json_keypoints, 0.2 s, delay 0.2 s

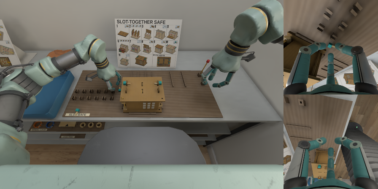R 430 -305 192, 0 0 -100, -93 38 1, 27, tips 0 -22 146, 18 11 146, -19 11 146. L 508 159 72, 1 -12 -99, 44 89 -10, 29, tips 0 22 147, 20 -11 147, -19 -11 146. Base. Head 0 54. Camera 99 -1 561, 58 0 -82, 0 -100 0
{"right": {"points": [430.0, -305.8, 312.2, 451.4, -314.4, 192.1, 407.7, -296.5, 192.4], "thumb": [0.0, -22.1, 146.4], "index": [18.0, 10.6, 146.3], "middle": [-18.9, 11.1, 146.3]}, "left": {"points": [507.2, 173.5, 191.1, 519.3, 180.8, 69.5, 497.7, 137.5, 74.4], "thumb": [0.0, 22.1, 146.7], "index": [19.6, -11.3, 146.8], "middle": [-19.2, -11.1, 146.3]}, "base": [0.0, 0.0, 0.000], "head": [-0.001, 0.951]}

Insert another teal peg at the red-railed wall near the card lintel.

{"right": {"points": [422.4, -338.8, 316.3, 443.5, -350.3, 196.3, 402.2, -326.2, 196.3], "thumb": [0.0, -22.2, 146.4], "index": [18.3, 10.8, 146.4], "middle": [-18.7, 11.2, 146.3]}, "left": {"points": [517.6, 151.5, 172.7, 528.9, 157.8, 50.9, 511.2, 113.0, 56.6], "thumb": [0.0, 21.7, 146.3], "index": [19.5, -11.4, 146.9], "middle": [-19.6, -10.9, 146.2]}, "base": [0.1, -0.1, 0.000]}
